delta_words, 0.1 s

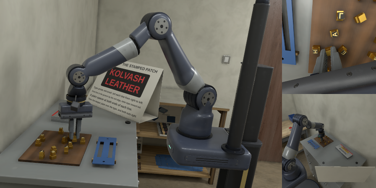R -203 388 860, 0 100 0, -88 0 -48, 11. Base. Camera 1379, 3 23 97, 99 -11 0

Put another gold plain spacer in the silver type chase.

R up 19 away 1 close 4 B500500500
